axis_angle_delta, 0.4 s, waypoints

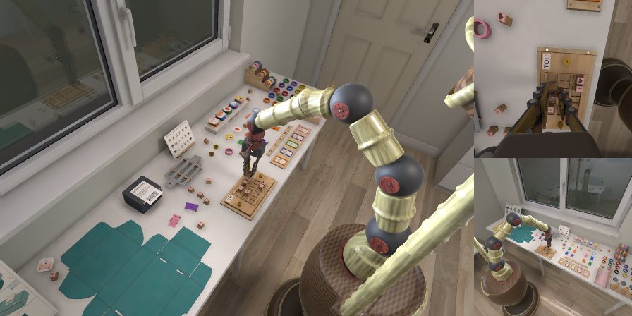R 612 29 97, -1 1 -100, -91 -42 1, 17. Base. Camera 21 688 1085, 50 -48 -72, -64 -77 7

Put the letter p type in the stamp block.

position: 0.9 -1.5 -1.2; rotation: -0.09 -0.03 -1.00 6.3; gripper: 1.2
base: 0.0 0.0 0.0
